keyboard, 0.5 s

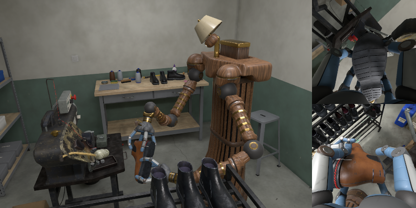R -135 823 1357, -26 78 -57, -27 51 81, 104, tips 0 -64 179, 60 0 179, 0 60 179, -62 1 179. L -110 919 1268, -88 4 48, -48 -1 -88, 96, tips 0 77 178, 39 -7 178, 2 -38 178, -75 12 178. Base. Camera 1823, -1 36 93, 100 4 0

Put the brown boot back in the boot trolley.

R> x16 thumb 0 3 -1 index -8 0 0 middle 0 -8 0 ring -2 -1 0 L> x15 middle 0 0 -1
